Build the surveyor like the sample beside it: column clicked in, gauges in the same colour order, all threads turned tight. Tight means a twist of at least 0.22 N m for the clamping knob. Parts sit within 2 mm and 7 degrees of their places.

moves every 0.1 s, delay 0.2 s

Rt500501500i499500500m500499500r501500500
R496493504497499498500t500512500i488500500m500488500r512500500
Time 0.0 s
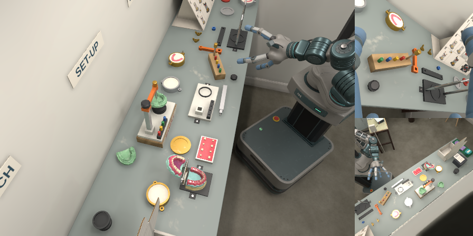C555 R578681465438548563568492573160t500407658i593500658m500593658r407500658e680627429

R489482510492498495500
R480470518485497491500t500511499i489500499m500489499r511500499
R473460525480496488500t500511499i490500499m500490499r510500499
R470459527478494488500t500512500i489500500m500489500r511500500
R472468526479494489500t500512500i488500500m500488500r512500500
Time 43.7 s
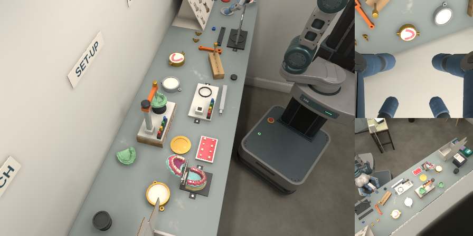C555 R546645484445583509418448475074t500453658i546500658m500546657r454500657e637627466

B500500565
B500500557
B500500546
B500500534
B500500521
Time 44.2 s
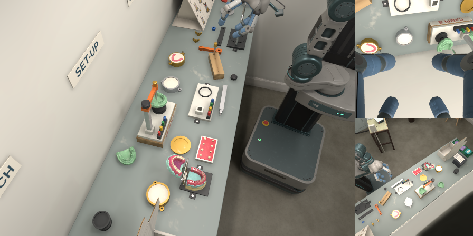C555 R548645450444583495427448455074t500453658i546500658m500546657r454500657e641627455

R499500501 B500500509
B503500501
B509500499
R500501499 B516500499
B523500499
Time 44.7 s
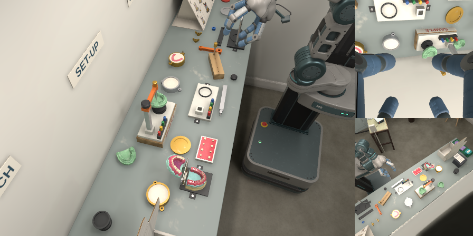C555 R549645443445583492430448451074t500453658i546500658m500546657r454500657e641627453

B529500500
B535500500
B540500500
B546500500
B551500500
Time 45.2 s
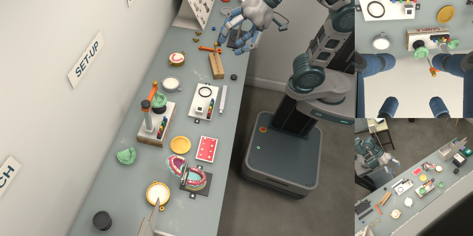C555 R544645428445583492430448451074t500453658i546500658m500546657r454500657e635627437

B555500500
B559500500
B563500500
B566500500
B568500500
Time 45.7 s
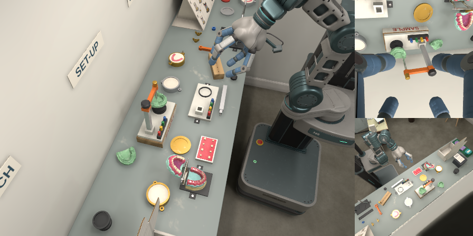C555 R532645400445583492430448452074t500453658i546500658m500546657r454500657e623627407

B569500500
B570500500
B571500500
B572500500
B571500500
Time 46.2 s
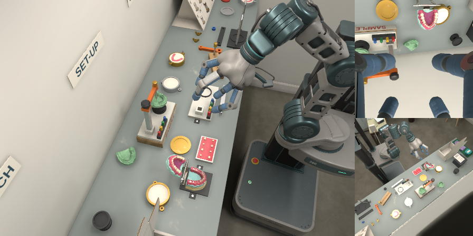C555 R518645365445583492430448451074t500453658i546500658m500546657r454500657e609627372

B569500500
B567500500
B565500500
B562500500
B558500500
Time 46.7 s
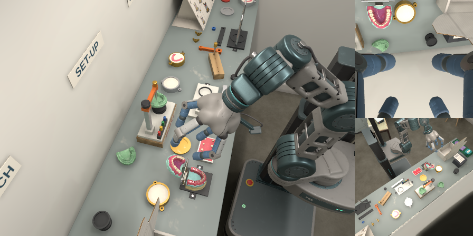C555 R504645329445583492430448451074t500453658i546500658m500546657r454500657e595627336

B554500500
B549500500
B544500500
B539500500
B534500500
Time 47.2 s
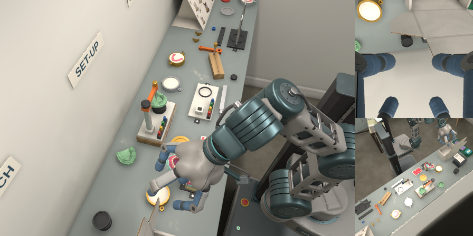C555 R493646300445583492430448451074t500453658i546500658m500546657r454500657e584627309

B527500500
B521500500
B514500500
B508500500
B502500499
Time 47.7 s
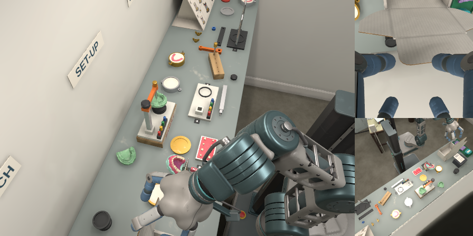C555 R487645286445583492430448451074t500453658i546500658m500546657r454500657e579627296

B500500493
B500500485
B500500475
R500500501 B500500467
B500500459
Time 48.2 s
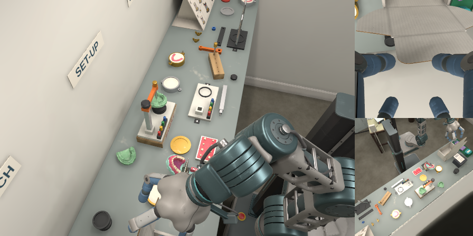C555 R486645289444583493428448454074t500453658i546500658m500546657r454500657e578627297

B500500452
B500500446
R500500501 B500500440
B500500435
B500500430
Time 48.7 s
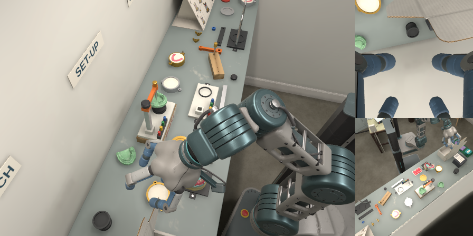C555 R483645313444583503421448467074t500453658i546500658m500546657r454500657e575627306

B500500426
B500500423
B500500421
B500500419
B500500418
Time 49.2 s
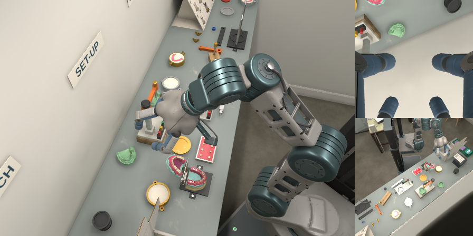C555 R487645352447583519415448490074t500453658i546500658m500546657r454500657e573627320

R500500501 B500500419
B500500420
B500500422
B500500426
R500499499 B500500430
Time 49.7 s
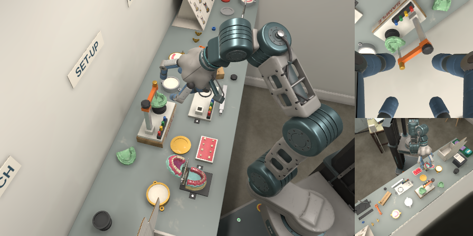C555 R504646391455583534416448517074t500453658i546500658m500546657r454500657e576627334

B500500435
B500500440
B500500447
B500500454
R499500499 B500500461
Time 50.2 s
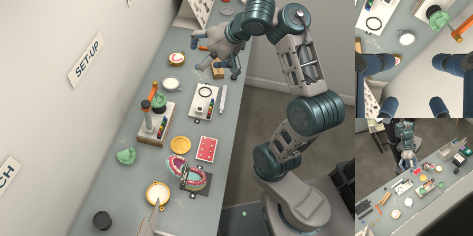C555 R526645418465583544423448537074t500453658i546500658m500546657r454500657e582627344

B500500468
B500500477
B500500485
R499500499
hold
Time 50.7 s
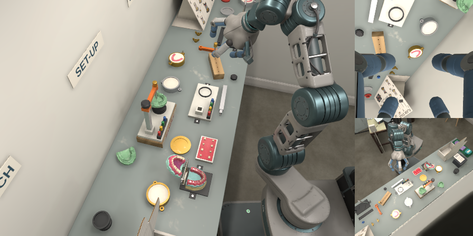C555 R539645429471583548428448546074t500453658i546500658m500546657r454500657e585627348

hold
hold
R496500500502503501500
R492499498505506503500
R490499495507507503500e468501456
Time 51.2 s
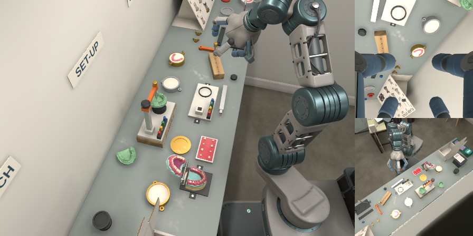C555 R540646430472582549430447548074t500453658i546500658m500546657r454500657e582627346

R493498496508508504500e475501455
R490498496511511507500e476501446
R484497494515515509500e481501440
R481496488518518511500
R479496484521520514500
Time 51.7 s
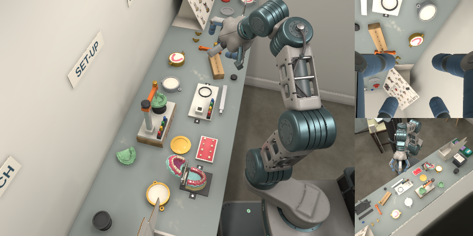C555 R532645428472569567445432548074t500453658i546500658m500546657r454500657e568627321

R475495478521517514500
R472492470516510509500
R471489467507500501500
R472488465495487490500
R472486461487477482500
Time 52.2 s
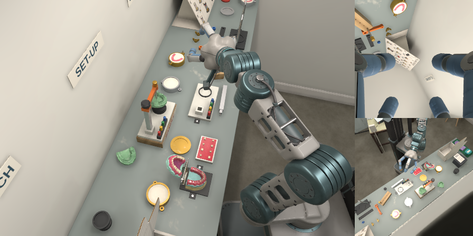C555 R519640416478543587468412535074t500453658i546500658m500546657r454500657e571627302

R472484456485472481500
R470484450486470483500
R469483447488469486500
R470484450490469490500
R474488459492471493500
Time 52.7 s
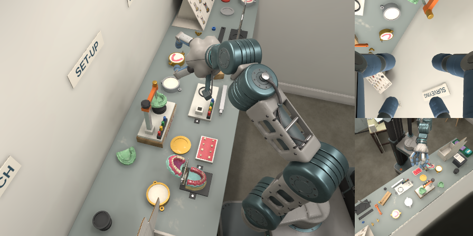C555 R504634394460568562432433530074t500453658i546500658m500546657r454500657e567627307

R478491466494473495500
R476492465494474497500
R470492459495475498500
R463494455496477499500
R457496453498481499500
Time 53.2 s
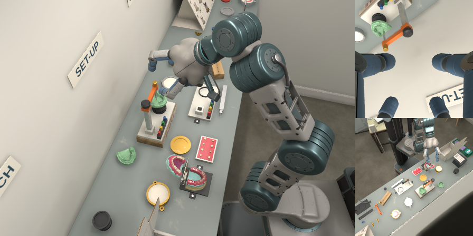C555 R490628371446578530418443499074t500453658i546500658m500546657r454500657e567627324

R454499455498485499500
R451503457499487499500
R451508459499487500500
R454516460499487501500
R460523462500489500500
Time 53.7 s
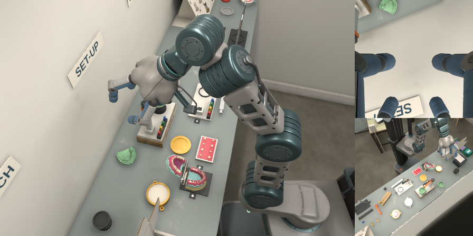C555 R466628348442581511420445476074t500453658i546500658m500546657r454500657e549628326

R468527468500491497500
R475530471501493495500
R481534477502496493500
R486536478502497491500
R489538479502498491500
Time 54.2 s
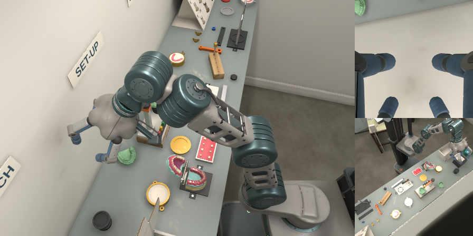C555 R448642330446584501422450462074t500453658i546500658m500546657r454500657e539631322

R491540483501498492500
R494540484501498493500
R494541485501498493500
R494541483502498492500
R494540483502498492500
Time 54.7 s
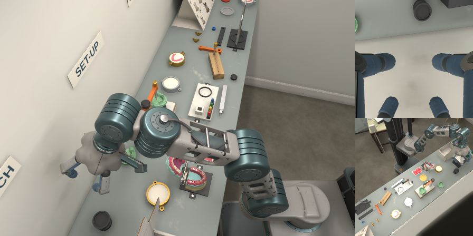C555 R443664320459591502417464458074t500453658i546500658m500546657r454500657e535633316

R494541482501498493500
R494541484501498493500
R494540485501498492500
R493541483501497492500
R493541483501497493500
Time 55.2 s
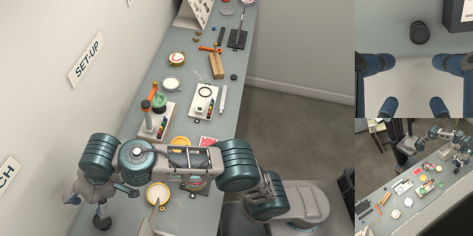C555 R440686311473596503414477454074t500453658i546500658m500546657r454500657e527638310

R494539485501498493500
R495534485500498494500
R496526489500499495500
R498512495
R500503498
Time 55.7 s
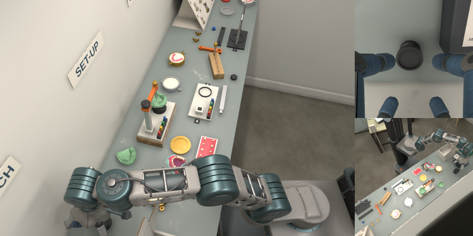C555 R438707302486599504414489450074t500453658i546500658m500546657r454500657e518646306

hold
hold
hold
R499512505
R497523509
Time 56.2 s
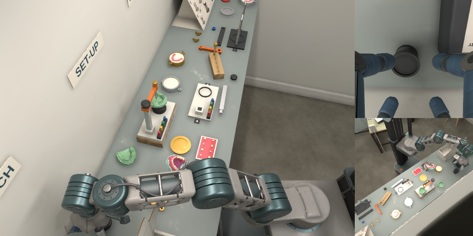C555 R437708301487599504414490450074t500453658i546500658m500546657r454500657e517646306

R496529511
R497529510
R499526506
R500522503
R500512501
